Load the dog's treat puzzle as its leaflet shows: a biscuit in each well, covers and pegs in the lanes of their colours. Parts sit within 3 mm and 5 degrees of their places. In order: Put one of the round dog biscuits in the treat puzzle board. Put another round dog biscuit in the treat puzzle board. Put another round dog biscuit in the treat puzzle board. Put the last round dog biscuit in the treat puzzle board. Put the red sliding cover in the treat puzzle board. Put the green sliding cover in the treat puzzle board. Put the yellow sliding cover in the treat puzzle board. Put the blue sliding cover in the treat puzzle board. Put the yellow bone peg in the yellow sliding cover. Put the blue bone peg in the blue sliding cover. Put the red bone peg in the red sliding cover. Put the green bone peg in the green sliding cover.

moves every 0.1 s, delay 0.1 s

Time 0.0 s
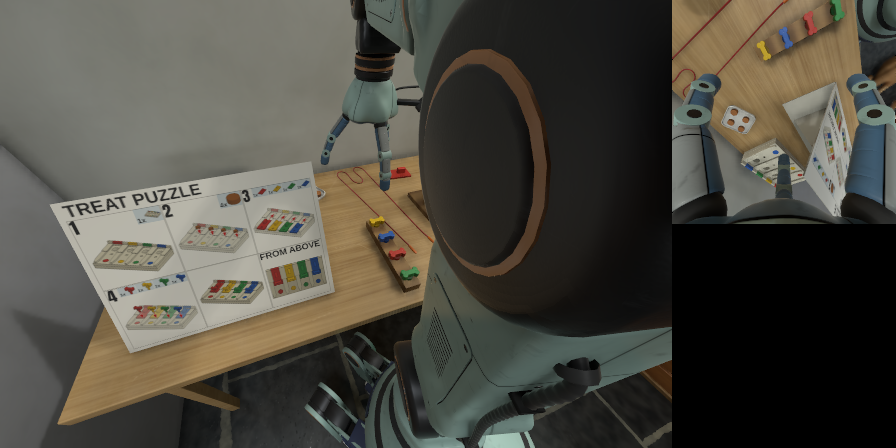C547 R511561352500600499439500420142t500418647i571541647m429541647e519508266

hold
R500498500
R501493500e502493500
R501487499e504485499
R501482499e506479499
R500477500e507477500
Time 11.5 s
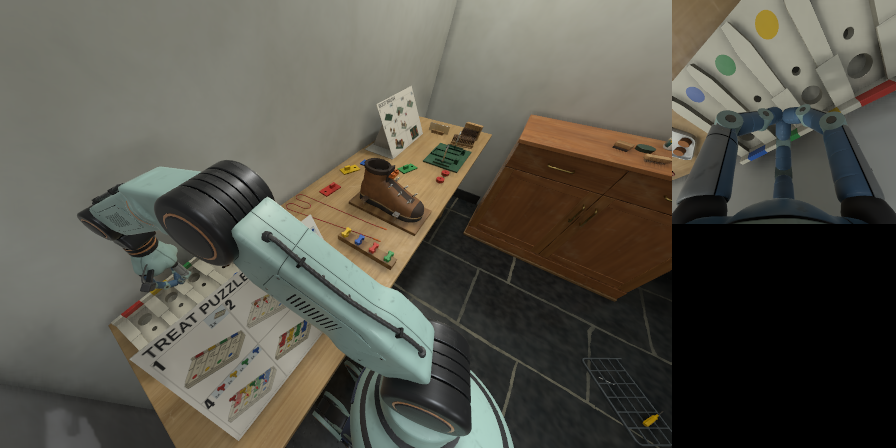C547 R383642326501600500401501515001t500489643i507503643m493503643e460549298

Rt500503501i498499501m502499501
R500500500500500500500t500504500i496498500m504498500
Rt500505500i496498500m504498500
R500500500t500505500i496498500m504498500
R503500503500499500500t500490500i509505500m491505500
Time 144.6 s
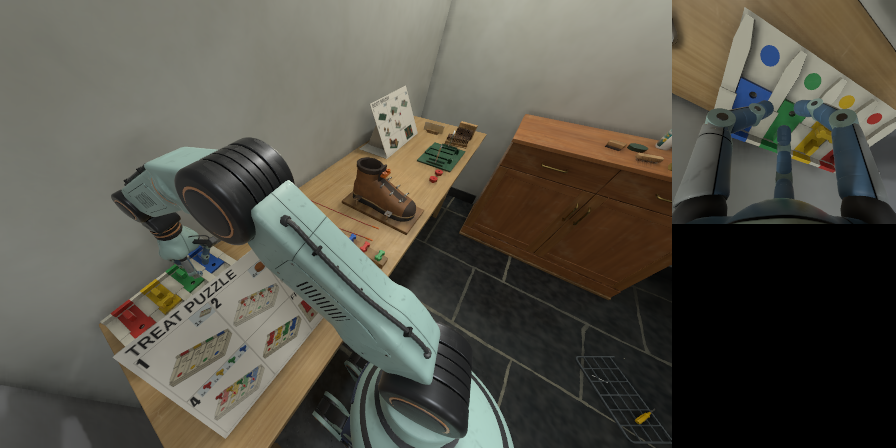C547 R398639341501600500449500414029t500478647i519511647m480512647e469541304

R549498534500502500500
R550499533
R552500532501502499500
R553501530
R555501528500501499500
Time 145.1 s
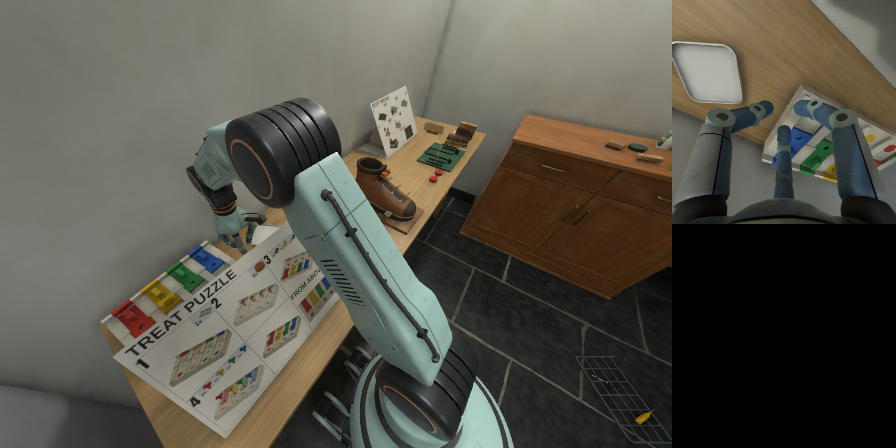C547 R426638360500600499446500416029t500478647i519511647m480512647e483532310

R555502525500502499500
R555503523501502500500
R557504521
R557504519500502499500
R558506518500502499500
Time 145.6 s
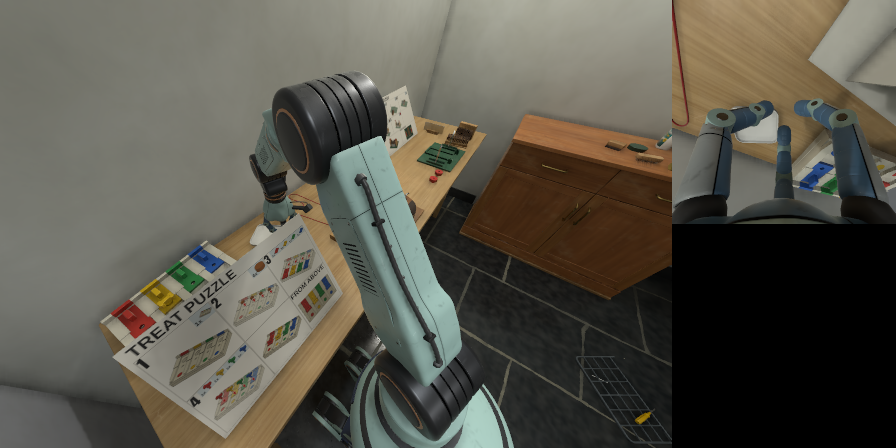C547 R456640374500600500444500417029t500478647i519511647m480512647e496527313

R558506515
R559507513501502500500
R559507511
R558508509500501499500
R553508507500501499500
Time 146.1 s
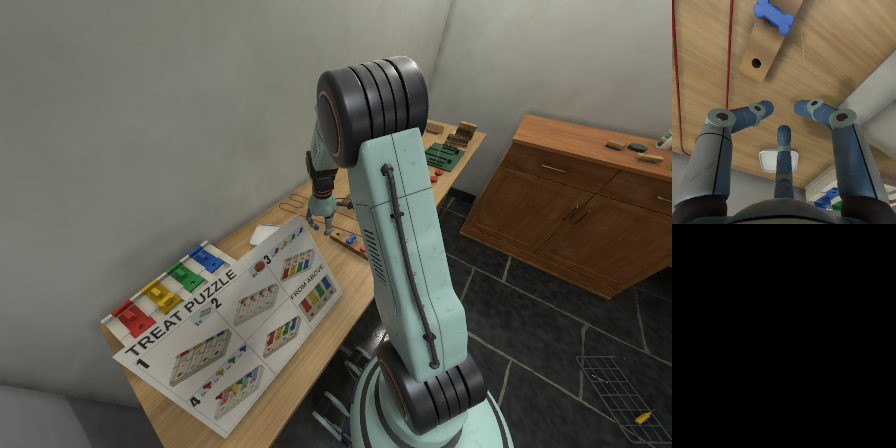C547 R489643383499600500441499419029t500478647i519511647m480512647e507525317

R546507505
R535506502500501499500
R522504501
R511502501
hold
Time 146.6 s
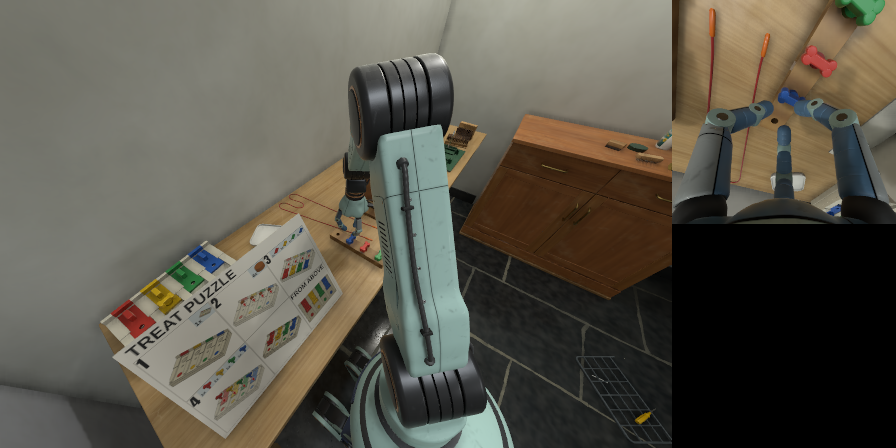C547 R511647385499600500440499420029t500478647i519511647m480512647e514525320

hold
hold
R501510499t500502499i496498499m503498499
R502519498501500499500t500506498i492496497m507496497
R502521498t500502500i497499499m503498499
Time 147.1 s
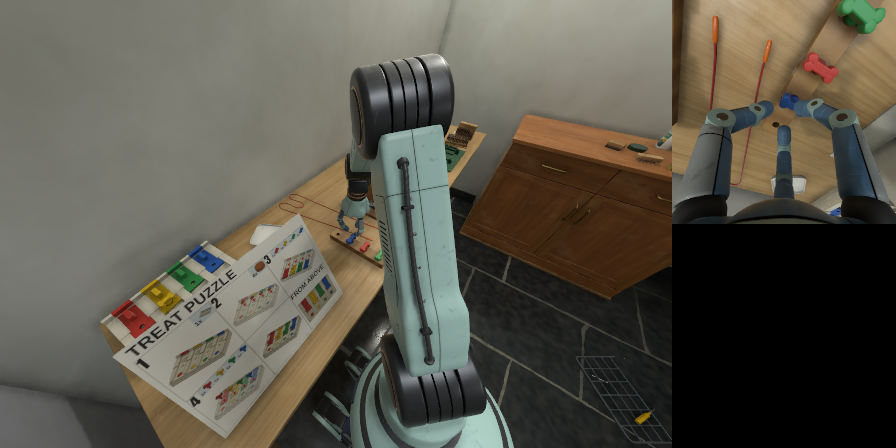C547 R512648385500600500440500420028t500478647i519511647m481511647e514525321

R500516499t500505498i494497497m506496497
R500509500t500499500i500500501m499500500
Rt500503498i495497498m504497498
R500500500t500499501i501501501m498501501
Rt500503499i497498498m503499499
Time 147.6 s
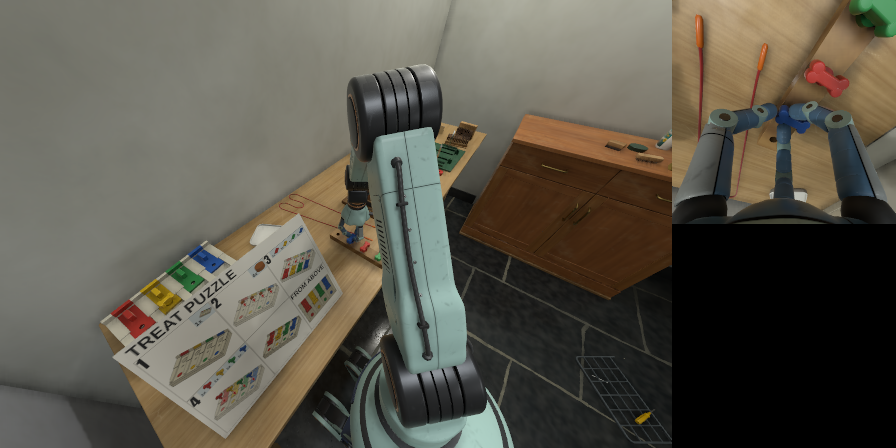C547 R512655384500600500440501420016t500482645i513507645m486508644e514528324

Rt500505498i494496496m507497497
Rt500505498i494496496m507497497
Rt500506498i491495496m509495496
Ri491496496
Rt500506498
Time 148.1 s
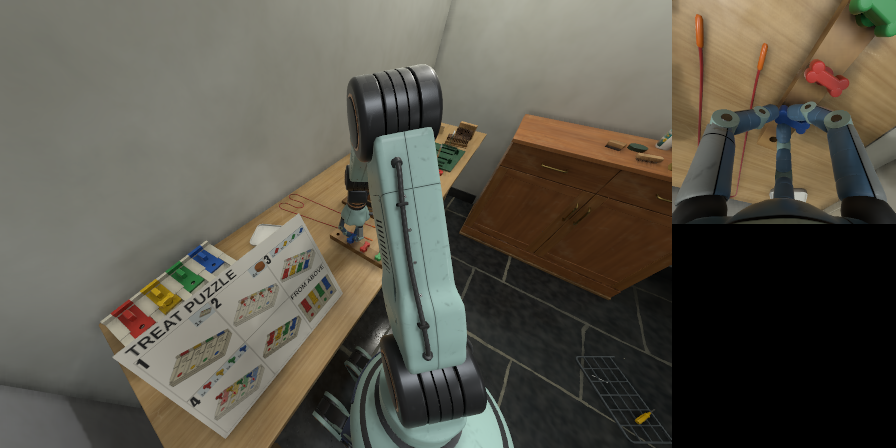C547 R512655384500600501440501420012t500485644i512506644m487507644e514528324

Rm509496496
hold
hold
R499489500
R497479500
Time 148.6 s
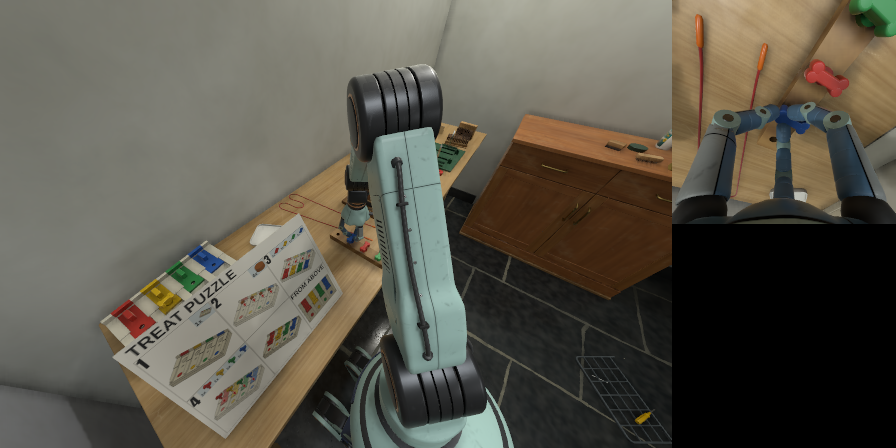C547 R512655384501600500440501420012t500485645i512506644m488506644e514528324

R489477499
R478480498
R462485497499499500500
R448489495
R441492492500498501500
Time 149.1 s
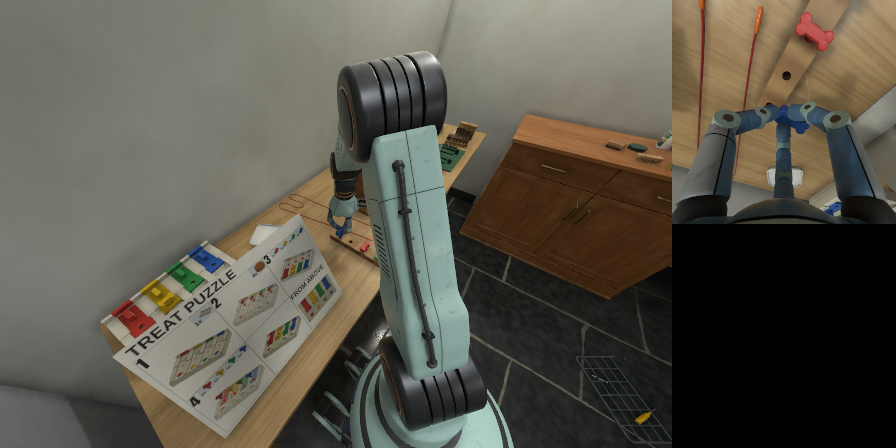C547 R499644383501600500441501420012t500485645i512506644m488506644e511524318

R439493489500498501500
R438493487500498501500
R438494485499498501500
R438495483499498501500
R439497482500498501500
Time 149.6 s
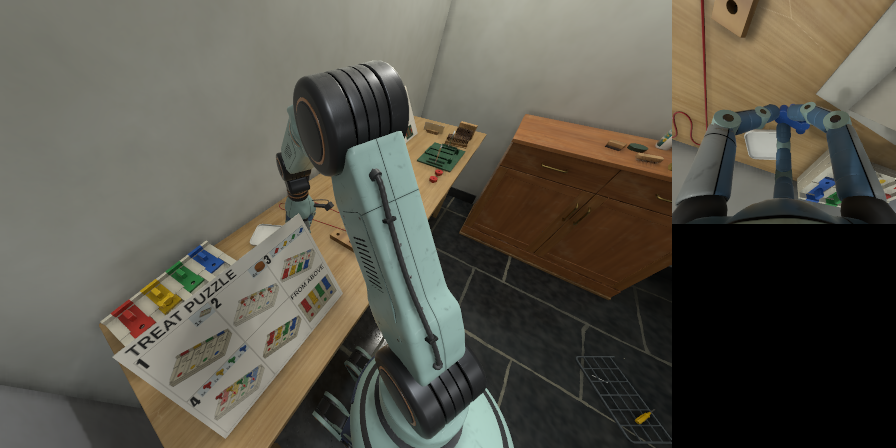C547 R466640376501600500443501418012t500485645i512506644m488506644e500525314

R439498482500497501500
R440499481
R439500481499498501500
R439501480500498501500m509497495
R440502481500498501500
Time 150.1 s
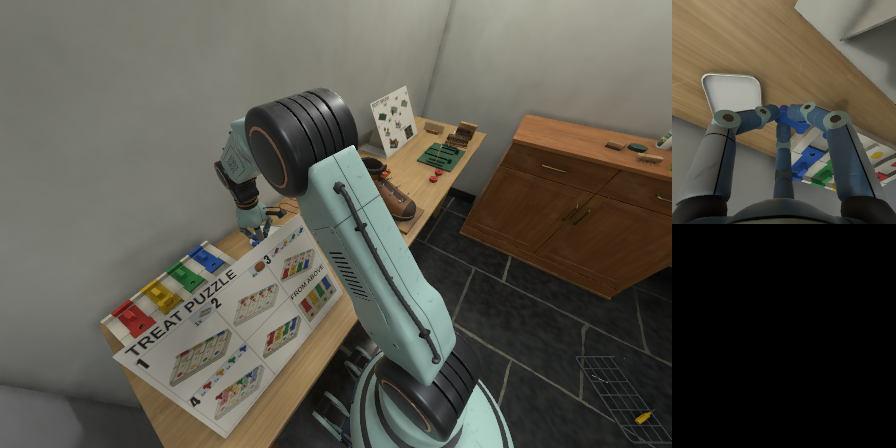C547 R429640364501600500447501415012t500485645i512506644m488507644e484533311

R441503482500498501500
R445504483499498501500
R452505486
R464504490500499501500
R476502494
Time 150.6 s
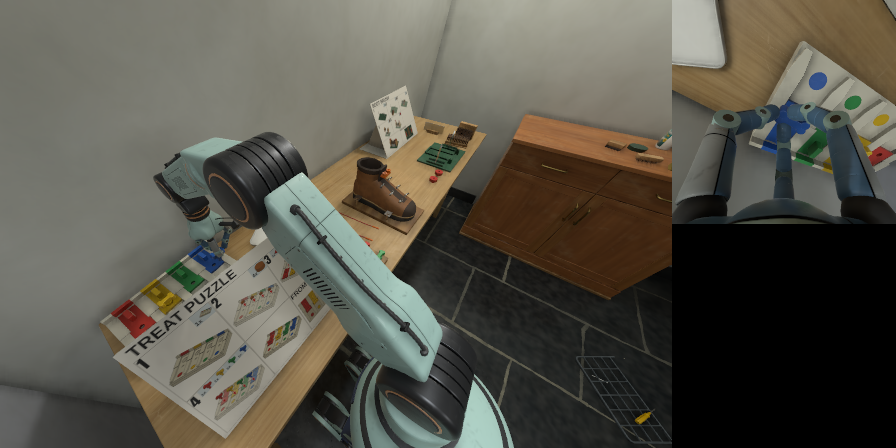C547 R403642356501600500449500414012t500486645i512506644m488507644e471544311

R488501497
hold
hold
hold
R499503499505500497500
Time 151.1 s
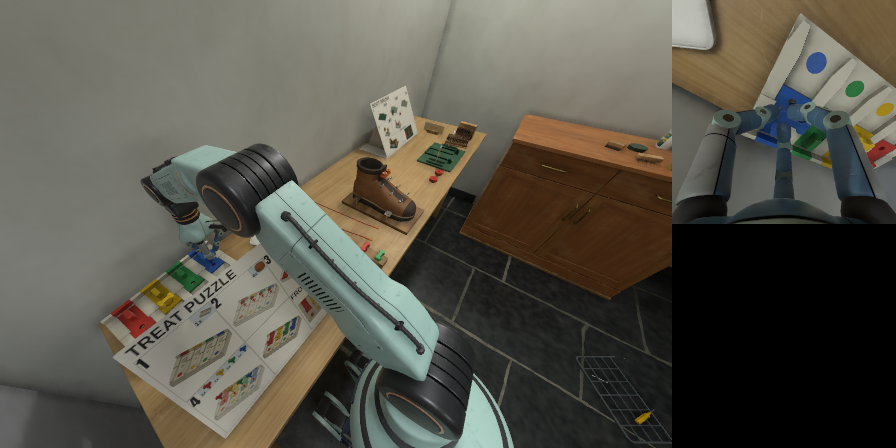C547 R398642354500600500450500414012t500486645i512506644m488507644e467548311

R498506497509501495500i491496495
R497508497507501496500
R499508499
R500510501
R500511501m509497496
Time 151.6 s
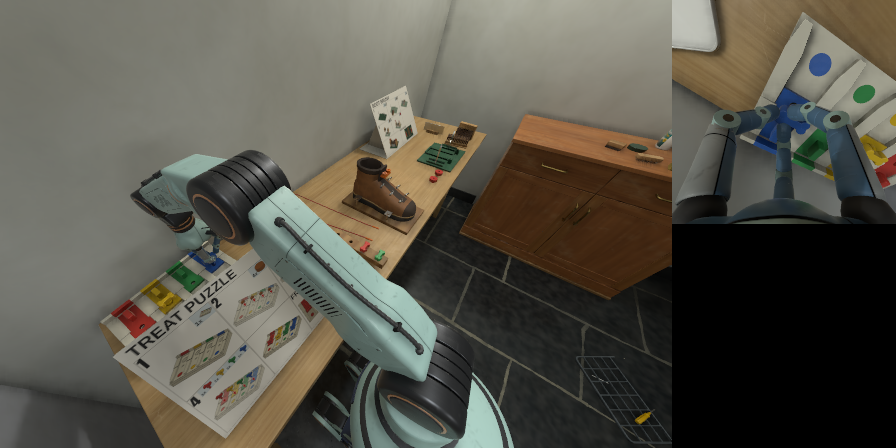C547 R398646354505599509449511414012t500486644i512506644m488507644e465549308

R500511500
R500509500
Rm509496496
hold
hold
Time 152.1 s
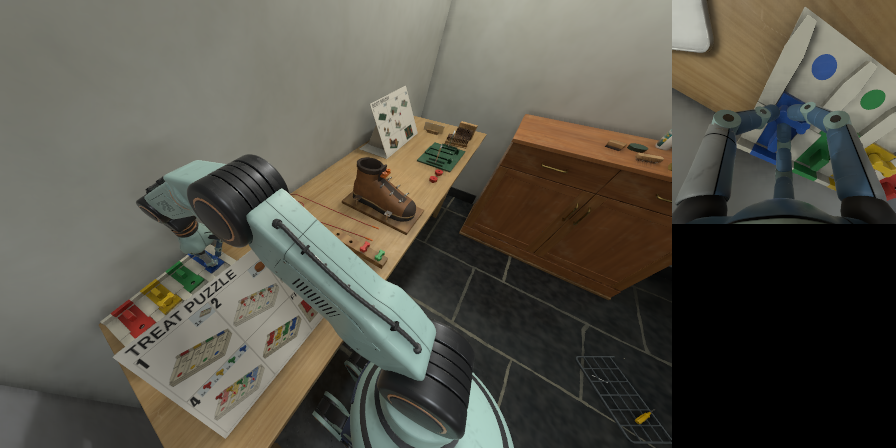C547 R397650354505599509449511414012t500486644i512506644m488507644e464551309

Rt500504498i493497497m507497497
Rt500501499i498499499m502499499
Rt500499500i501500500m499500500
R500501500i500500499m500501500
Rt500501500i499500500m501500500
Rm501500500
hold
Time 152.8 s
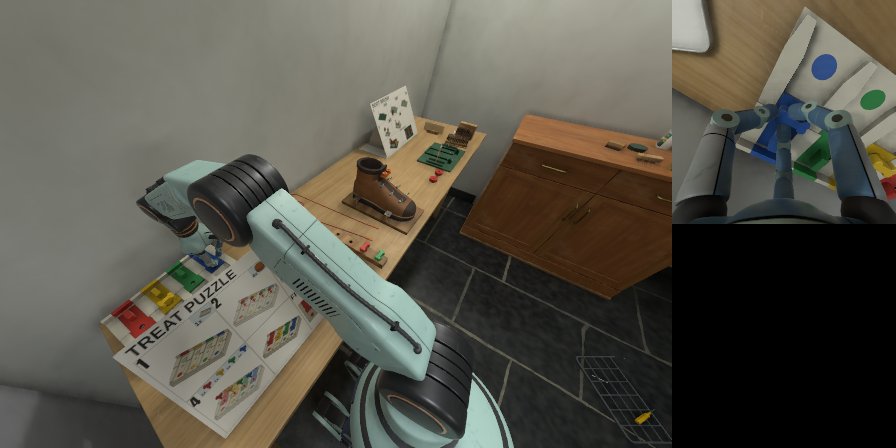C547 R398650354505599509449511414014t500484645i513507644m487507645e464551309

R500499500t500497500i502502500m498501500
R501490500m497502499
R502480501i502502499
R510478504t500498500i502502500m498501500
R520482507t500498501i503502501m497502502
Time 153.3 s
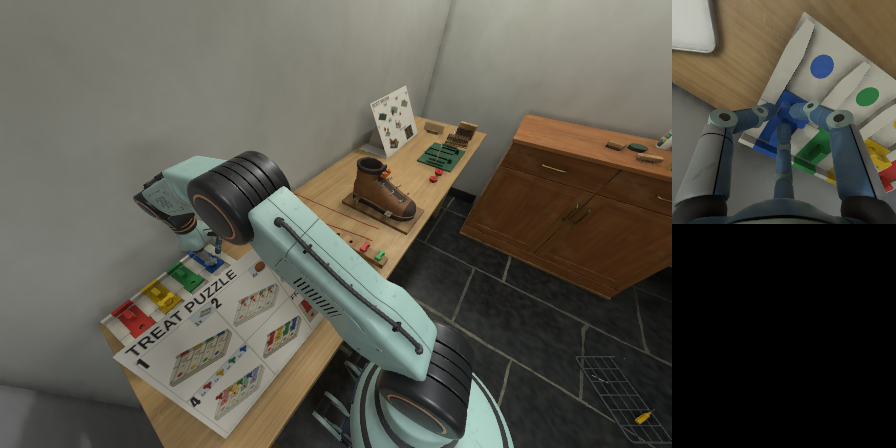C547 R398646354505599509449511414019t500482645i515508645m485509644e465549308

R534488513t500497501i504502502
R548493518499501500500m497502502
R556495521499502501500t500498501
R558497522499502501500
R559498521498502500500
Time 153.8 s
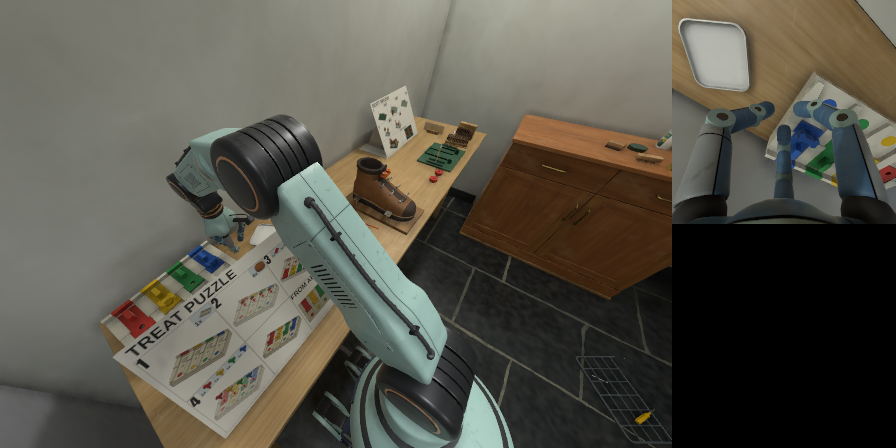C547 R419640362504600508448509415027t500479646i518511646m481511646e478536310

R560499520498502500500
R561500520499502500500
R561500518499502500500
R561502516499502500500
R562503514499501500500
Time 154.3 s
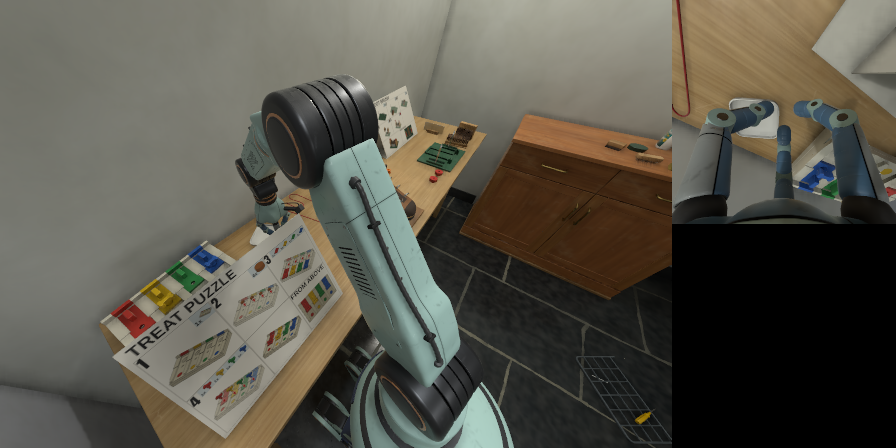C547 R451639373503600505445506417028t500478646i519511646m481511646e493527312

R562504512499501500500
R562505509499502500500
R562505506499502500500
R563507503499502500500
R563508499498502500500
